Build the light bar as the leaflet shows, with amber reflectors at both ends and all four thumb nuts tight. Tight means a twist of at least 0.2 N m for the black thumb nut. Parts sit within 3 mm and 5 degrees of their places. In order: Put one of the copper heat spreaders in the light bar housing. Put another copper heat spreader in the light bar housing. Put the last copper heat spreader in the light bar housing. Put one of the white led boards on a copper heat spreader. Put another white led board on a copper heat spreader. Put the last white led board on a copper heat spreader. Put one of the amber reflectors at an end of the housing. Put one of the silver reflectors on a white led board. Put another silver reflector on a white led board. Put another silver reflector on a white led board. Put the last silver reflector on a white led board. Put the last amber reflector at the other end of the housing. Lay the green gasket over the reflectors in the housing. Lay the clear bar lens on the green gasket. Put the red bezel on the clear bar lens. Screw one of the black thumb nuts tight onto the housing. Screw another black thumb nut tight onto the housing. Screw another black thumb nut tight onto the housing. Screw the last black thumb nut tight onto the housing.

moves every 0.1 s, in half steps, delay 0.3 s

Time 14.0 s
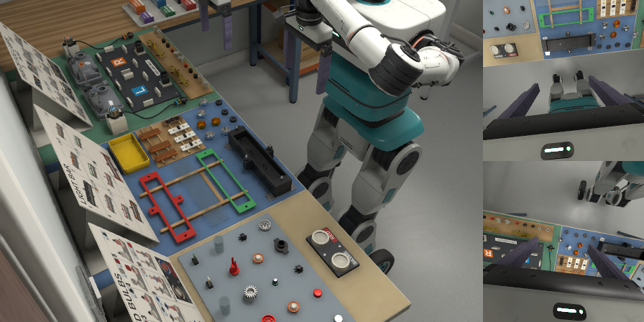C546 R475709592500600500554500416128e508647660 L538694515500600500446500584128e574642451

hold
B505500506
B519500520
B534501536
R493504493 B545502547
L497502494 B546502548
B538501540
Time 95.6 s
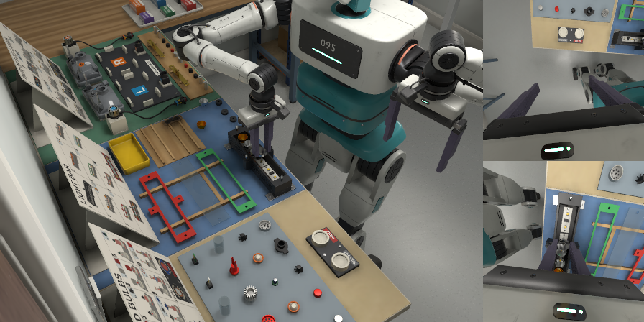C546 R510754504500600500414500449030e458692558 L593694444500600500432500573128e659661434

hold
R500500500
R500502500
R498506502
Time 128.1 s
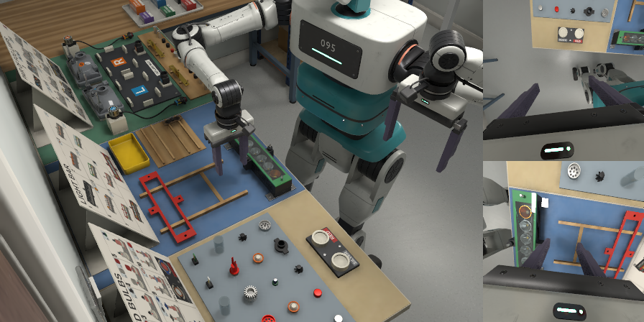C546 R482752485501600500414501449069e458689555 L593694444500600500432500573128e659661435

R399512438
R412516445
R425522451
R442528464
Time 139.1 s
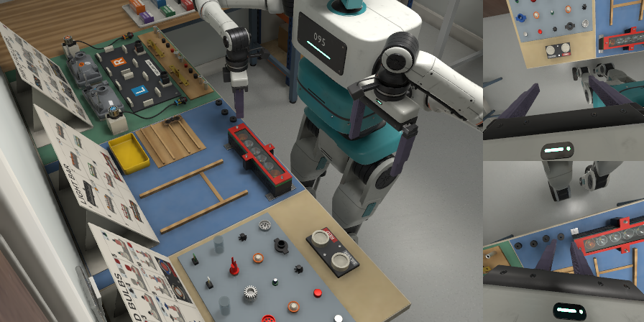C546 R493755550500600500523500403037e467689621 L571694443500600500449500586128e634661420

hold
hold
hold
hold
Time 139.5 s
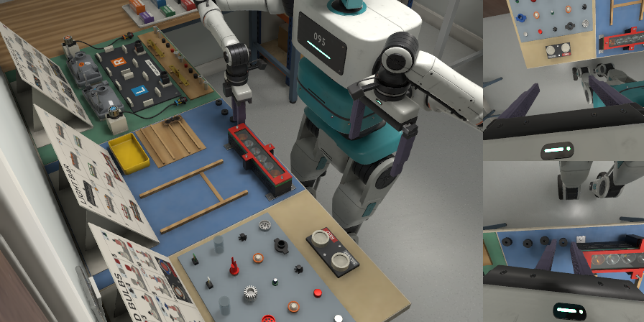C546 R492764550500600500533500406037e468691621 L571694443500600500449500586128e634661420

R498516500
R496532500
R498530502
R500518500
R500508500
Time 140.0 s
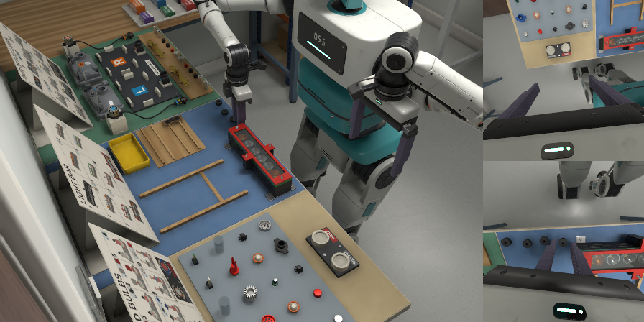C546 R492766550500600500533500405037e468692621 L571694443500600500449500586128e634661420

R500502500500500500481
hold
hold
hold
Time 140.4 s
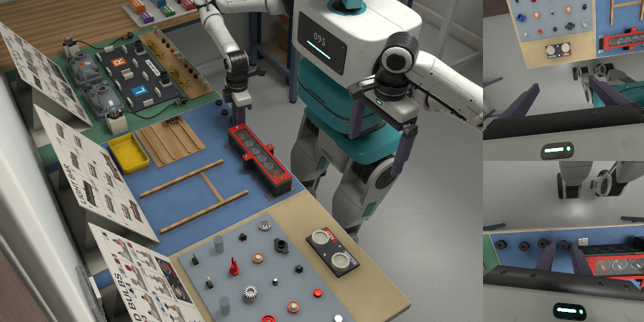C546 R492770550500600500533500405037e469693621 L571694443500600500449500586128e634661420

hold
hold
R500496500
R500468500500500500490
R502436498500494500500
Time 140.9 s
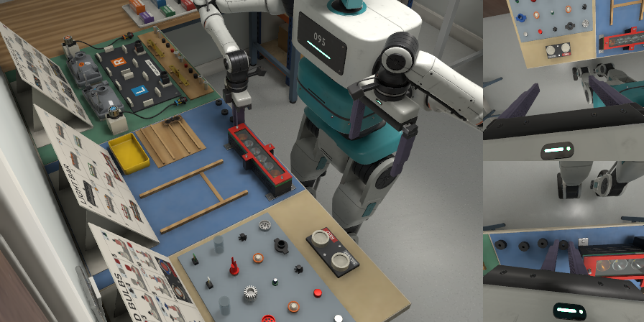C546 R492770550500600500533500405024e469693621 L571694443500600500449500586128e634661420

R511414485500468500500
R521406468502436500500
R538422440502410500500
R554448418502394500500e469476371
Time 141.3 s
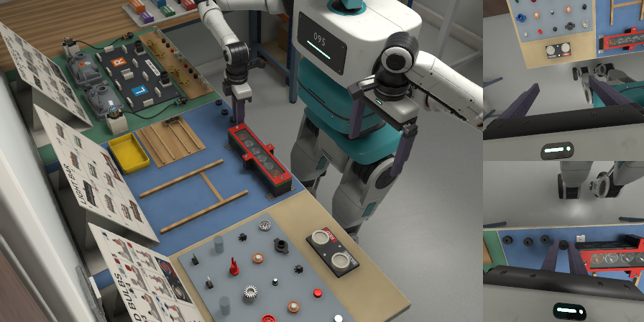C546 R493758549500600499542499409024e467688620 L571694443500600500449500586128e634661420

R563474405502388500500e479484355
R564490403500388500500
R564502403498396498500
R561514409498408498500
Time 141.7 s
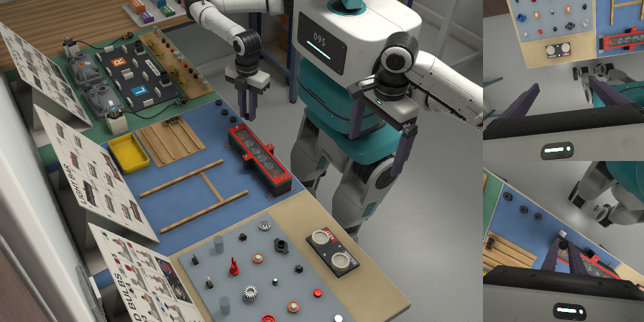C546 R503745533500600501593501463024e461683594 L571694443500600500449500586128e634661420

R542524435498436500500
R523530466498464500500
R509522487498486498500
R502510496
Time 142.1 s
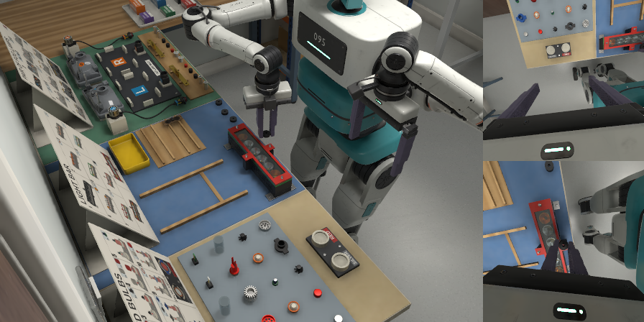C546 R515748515499600501596500528024e465684569 L571694443500600500449500586128e634661420

hold
hold
hold
R500502502
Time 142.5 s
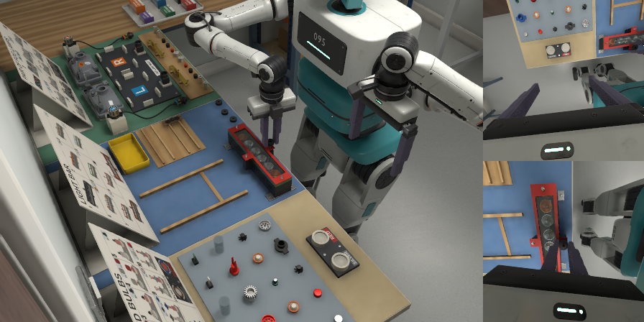C546 R516751513500600500594500534024e465686568 L571694443500600500449500586128e634661420

R500504502498500500500
R500506502
R500508502
R502508502
R502512500
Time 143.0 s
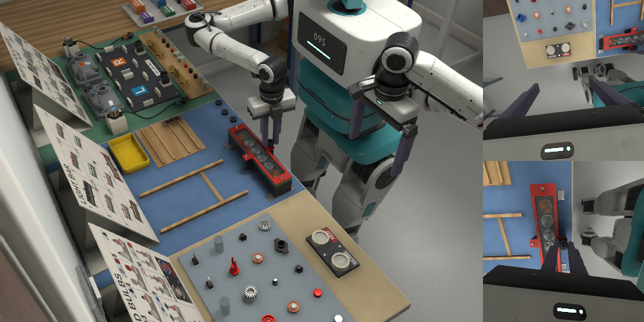C546 R516751513500600499594500534024e465686569 L571694443500600500449500586128e634661420

R500512500
R500500500
hold
hold
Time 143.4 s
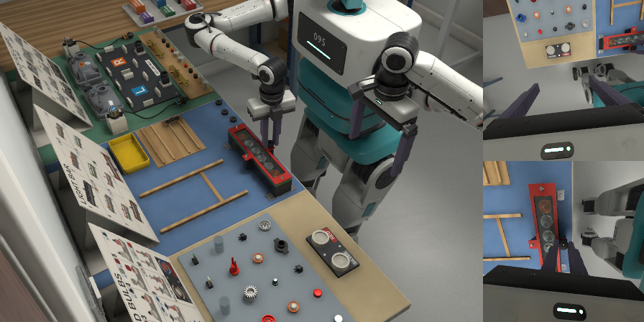C546 R516753513500600499594501534023e465687569 L571694443500600500449500586128e634661420

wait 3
R502500500500548500500
R502500500500598500500
R502500500500616498500
R502500500500618498500
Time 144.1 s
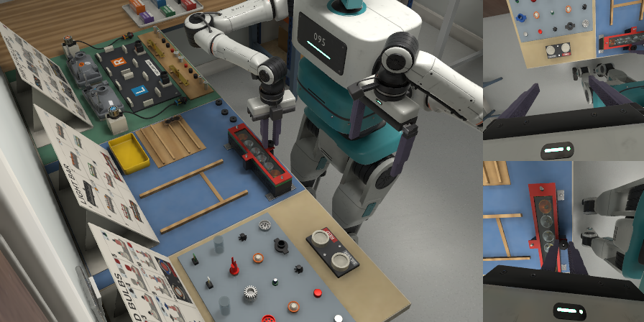C546 R516753513500600499598501521023e465687569 L571694443500600500449500586128e634661420

R502500500500620498500
R504500500500620498500
R504500500500618498500
R504500500498618498500
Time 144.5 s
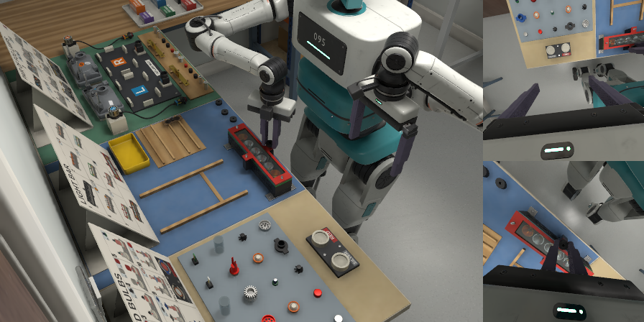C546 R516753513499600500578501437023e466691569 L571694443500600500449500586128e634661420

R504500498498618498500
R504500498498618498500e500504502
R504500498498618498500
R504500498498618498500
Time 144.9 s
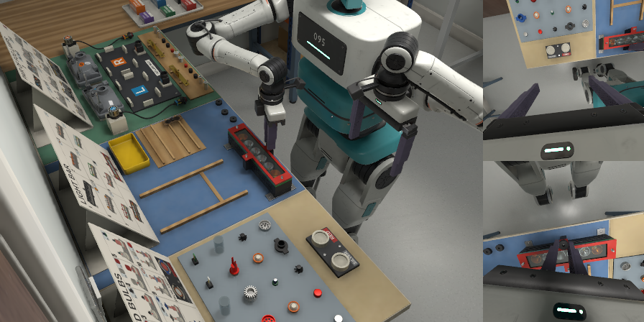C546 R516753514499600500499500400023e467694569 L571694443500600500449500586128e634661420

R504500498498620498500e502512504
R504500496496620498500e496488502
R504500496496618500500
R504500496498618500500
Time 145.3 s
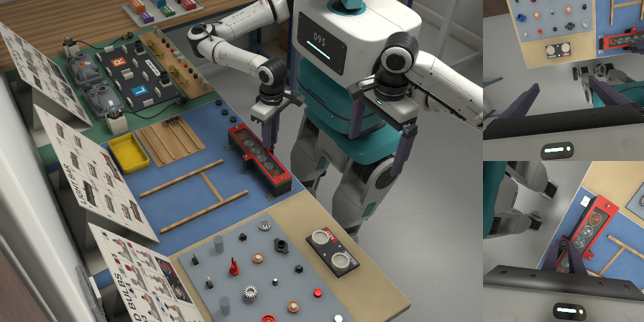C546 R516753514500600501421500438023e467696569 L571694443500600500449500586128e634661420

R504500496498618498500e500498500
R502500496498618500500e496490500
R502500496498618500500
R502500496498620500500e502510502
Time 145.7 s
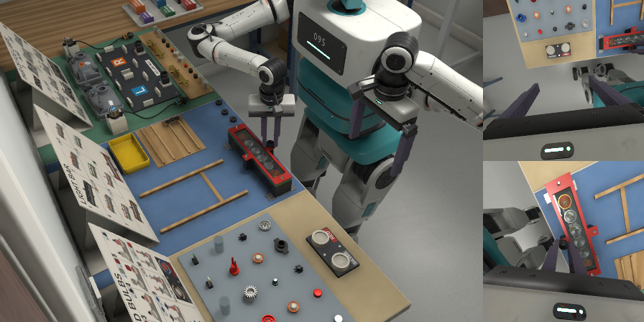C546 R516753514500600500403500523023e467695569 L571694443500600500449500586128e634661420

R502500496498620500500e498488498
R502500496498618500500
R500500496498618500500
R500500498498610500510
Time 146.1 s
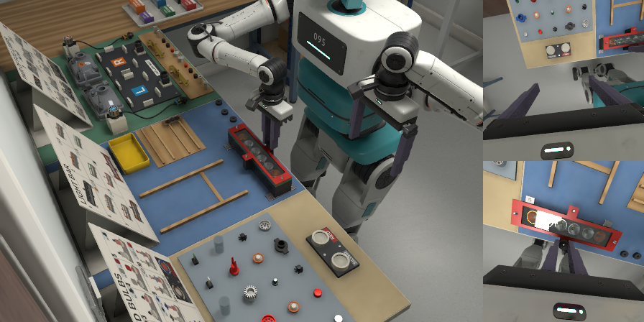C546 R516753514500600500457500590023e467695569 L571694443500600500449500586128e634661420

R500500498498570500508
hold
R500500498498504500500
hold
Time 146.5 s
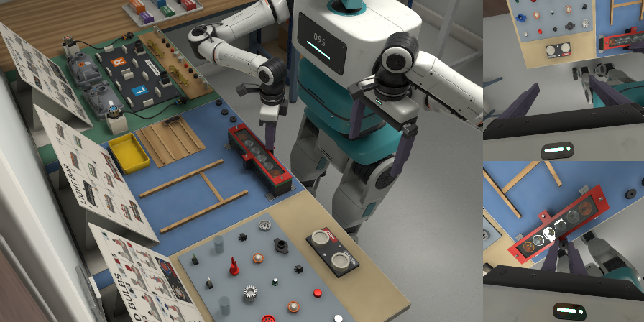C546 R516753514500600500529500596023e468698569 L571694443500600500449500586128e634661420

hold
R500500500500492500500
R500500500500452500500
R500500500500410500500
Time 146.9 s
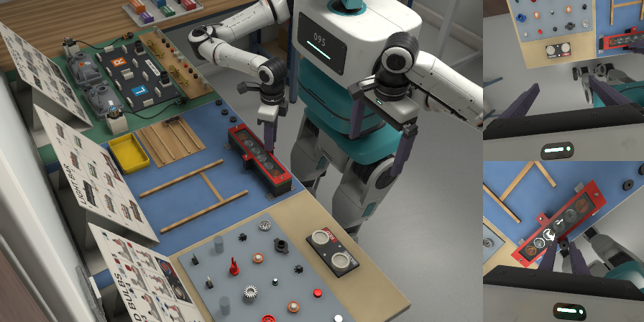C546 R516753513500600499531501595031e468698570 L571694443500600500449500586128e634661420

R500500500500392500500
R500500500500388502500
R500500500500388502500
R500500500500388500500
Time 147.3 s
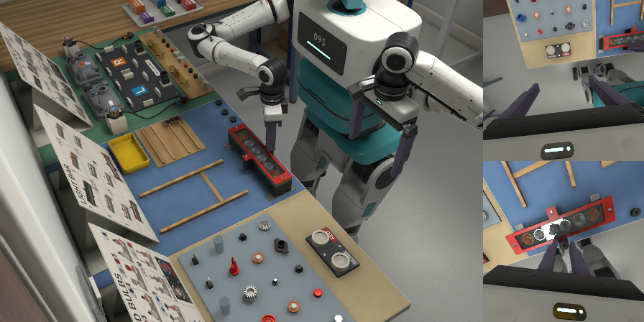C546 R516753513500600499476501597031e467695569 L571694443500600500449500586128e634661420

R500500500500388500500
R500500500500388500500
R502500500502388500500
R500500500500390500500
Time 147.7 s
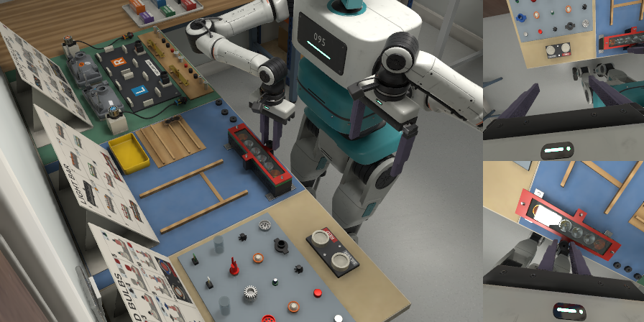C546 R516753513500600499411500546031e466691569 L571694443500600500449500586128e634661420

R500500500500390500500
R500500500500388500500
R500498500500388500500
R500500500500388500500
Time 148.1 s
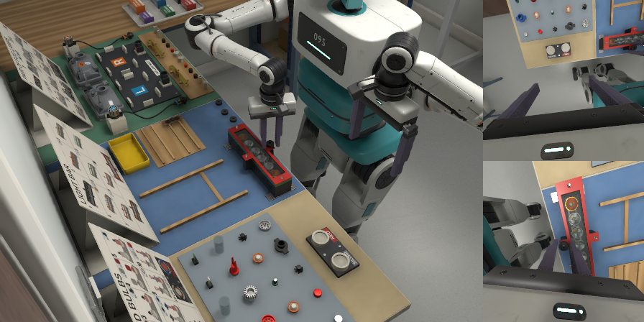C546 R517753513500600500406500465031e465687569 L571694443500600500449500586128e634661420

R500500500500388500500
R500500500500388502500
R500500500500388502500
R500500500500388500500
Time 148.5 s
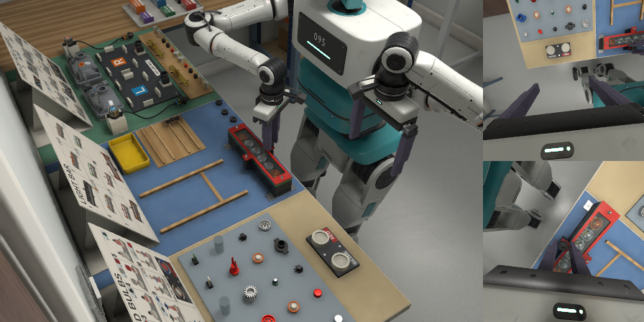C546 R517753513500600499465499406031e465684568 L571694443500600500449500586128e634661420

R500500500502388500500
R500500500502388500500
R500500500500388500500
R500500500500390500500
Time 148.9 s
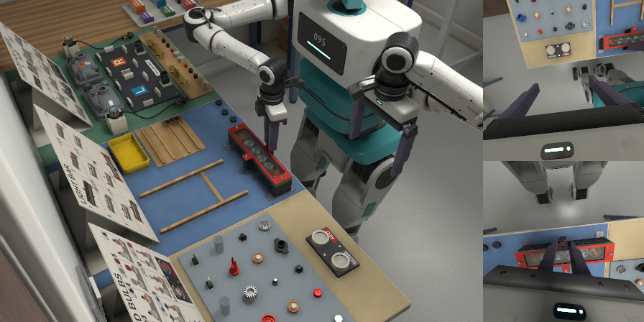C546 R517753513500600500547500412031e465682568 L571694443500600500449500586128e634661420

R500500500500390502500
R500500500500388502500
R500500500500388500500
R500500500500396500484
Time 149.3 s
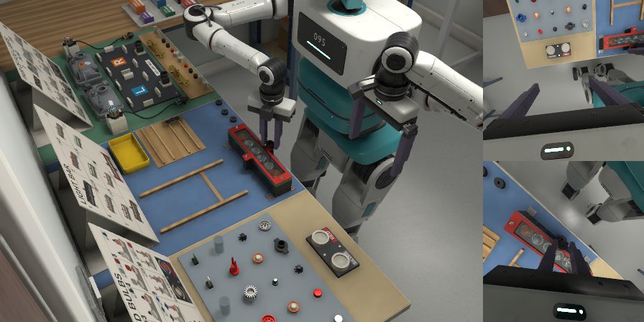C546 R517753513500600500597500476031e465679568 L571694443500600500449500586128e634661420

R498500500500434500500
hold
hold
hold
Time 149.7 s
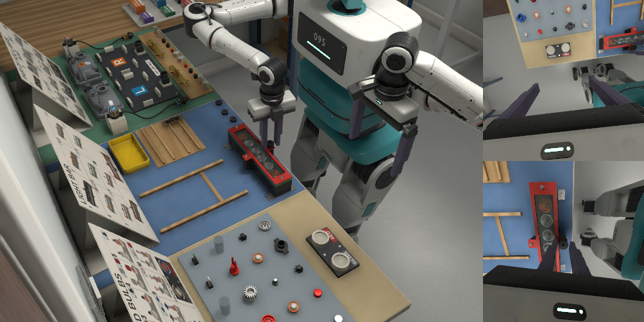C546 R517753513500600499589500545030e465678568 L571694443500600500449500586128e634661420

hold
R500500500500508500500
R500500500500546500500e500498500
R500500500500588500500
R502500500500608500500
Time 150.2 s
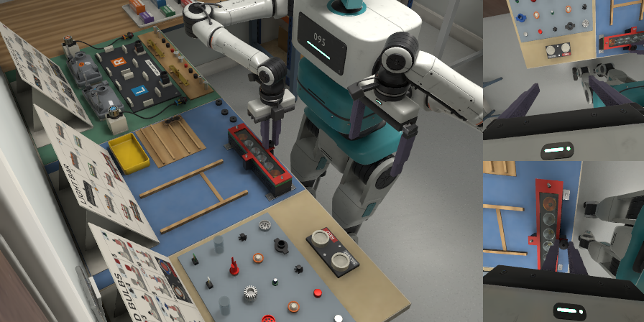C546 R516753513500600499590500544023e465678568 L571694443500600500449500586128e634661420

R502500502500612500500
R502500502500612500500
R502500502500612498500
R504500500500612498500
